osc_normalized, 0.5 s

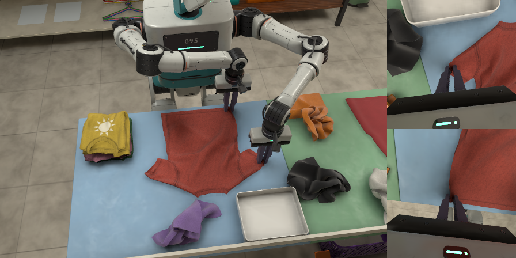R 290 131 14, 0 -3 -100, 0 -100 3, 14. L 542 206 14, 0 -4 -100, -1 -100 4, 12. Base. Camera 1194 -114 1115, -60 7 -80, 12 99 -1

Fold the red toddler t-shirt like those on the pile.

[0.002, -0.034, 0.002, 0.000, 0.000, 0.000, 0.89, -0.003, -0.033, 0.002, 0.002, 0.007, 0.002, 0.90, 0.000, 0.000, 0.000]
